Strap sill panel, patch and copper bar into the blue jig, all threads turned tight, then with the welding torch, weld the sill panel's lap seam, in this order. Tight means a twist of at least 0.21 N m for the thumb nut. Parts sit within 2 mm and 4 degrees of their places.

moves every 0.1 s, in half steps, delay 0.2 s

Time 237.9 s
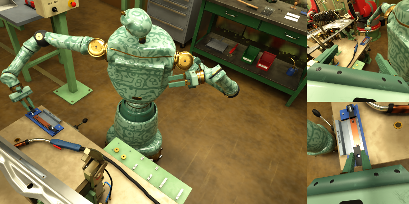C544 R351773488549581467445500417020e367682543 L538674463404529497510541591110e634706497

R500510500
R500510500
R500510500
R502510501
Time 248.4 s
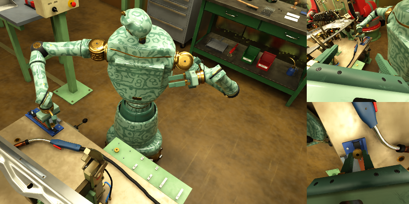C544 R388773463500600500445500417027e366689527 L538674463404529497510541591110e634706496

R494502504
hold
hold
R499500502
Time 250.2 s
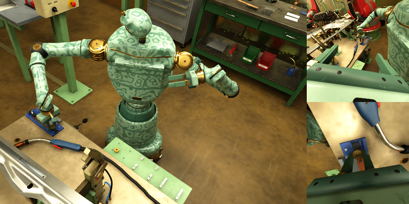C544 R387778463500600500445500417027e366691526 L538674463404529497510541591110e634706496

R502500501498584499500
R502500501498602499500
R501500498498604499500
R501500498497604501500
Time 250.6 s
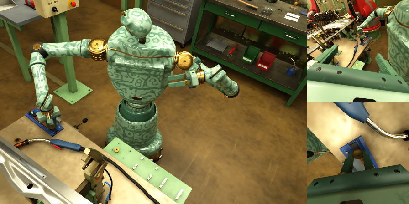C544 R387778464500600500412500452027e366691526 L538674463404529497510541591110e634706496

R499498497497602501500
R498498499497602501500
R498498499497602501500
R496498498497602501500
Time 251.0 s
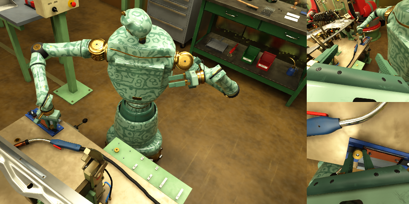C544 R388778464500600501406500535027e366691526 L538674463404529497510541591110e634706496

R496498498497602501500
R496498498497604501500
R496498500497604501500
R494498499497604501500
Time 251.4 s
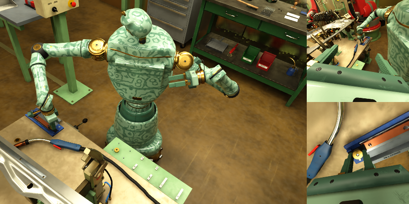C544 R388778463501600501448500585027e366691526 L538674463404529497510541591110e634706496

R493498501497604501500
R495498502497604501500
R495498502499604502500
R494500504499604502500
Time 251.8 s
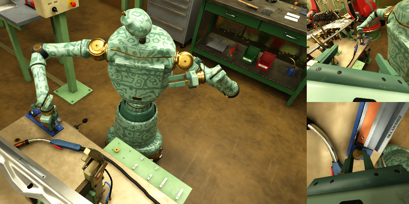C544 R388778463501600499521500598027e366692527 L538674463404529497510541591110e634706496

R496500505499604502500
R499500502497602501500
R499500502498596499500e499494497
R497500501498562499500
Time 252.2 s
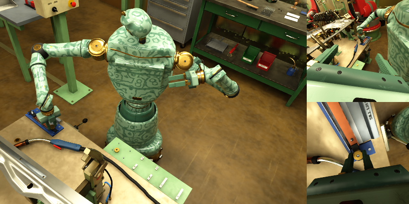C544 R388778463500600500588500548025e366692527 L538674463404529497510541591110e634706496

R497500501499522502500
hold
hold
R497500501500500500510
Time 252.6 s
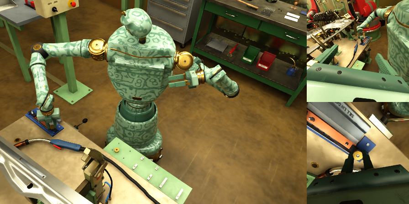C544 R388778463500600500595500531025e366691526 L538674463404529497510541591110e634706497

hold
hold
hold
R502498501499492502500
R502498501499456502500
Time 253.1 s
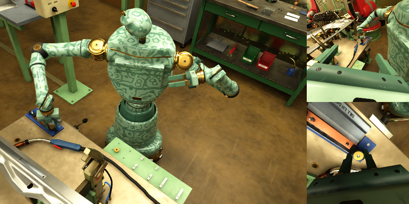C544 R387778463501600500595499531035e366691527 L538674463404529497510541591110e634706496

R499498502502418501500
R499500502503400499500
R500500500502394501500
R500500500502394501500
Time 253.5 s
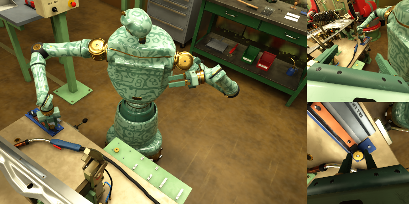C544 R387778464500600500575500566035e366691527 L538674463404529497510541591110e634706496

R500498500502394501500
R500498500502396501500
R500498500502396501500
R502500501502394501500
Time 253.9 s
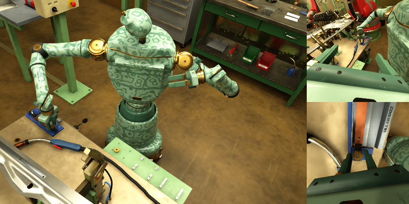C544 R387778463500600500498500600035e366691527 L538674463404529497510541591110e634706497

R502500501500396500500
R500500500501396498500
R499498502503394499500
R499498502502394501500
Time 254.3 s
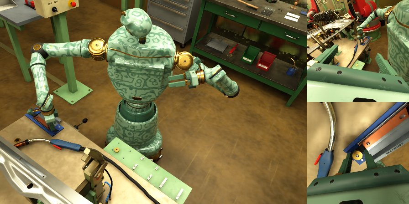C544 R388778463500600500436500577035e366691527 L538674463404529497510541591110e634706496

R500500500502394501500
R500500500502394501500
R500500500502396501500
R500498500500394500500e499492497
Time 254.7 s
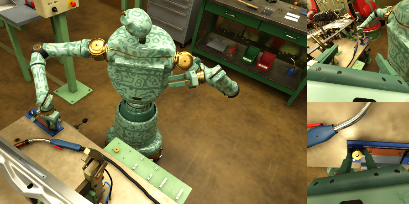C544 R388778463500600500400500500035e366692526 L538674463404529497510541591110e634706497

R502498501500396500500
R500498500502394501500
R501500503502394501500
R500500500503396499500
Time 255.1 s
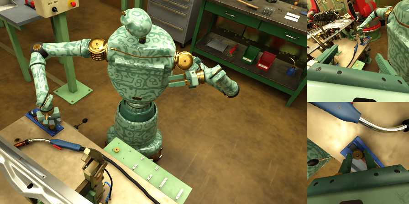C544 R388778463500600500430500429035e366691526 L538674463404529497510541590110e634706497

R499500502503396499500
R499500502502396501500
R500498500502396501500
R500498500502394501500
